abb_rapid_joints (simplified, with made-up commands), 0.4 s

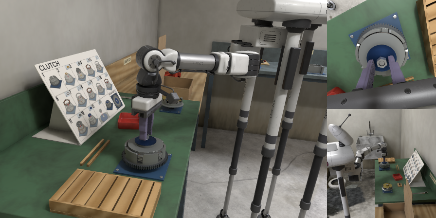R joints -74 100 92 56 80 93 -135, 707 471 71, 2 -1 -100, 46 89 0, 29. Torso joints 603. Base. Camera 753 1205 424, -12 -93 -35, -99 11 6
MoveAbsJ [-73.7,100.2,91.9,55.7,79.6,93.5,-135.1], v10, fine, tool0;
g_MoveTo 29.3;
Set_torso [603.5];
Set_base [0.0,0.0,0.0];

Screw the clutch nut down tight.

MoveAbsJ [-73.9,100.2,91.9,55.9,79.6,93.4,-135.2], v10, fine, tool0;
g_MoveTo 0.3;
Set_base [0.1,0.0,0.0];
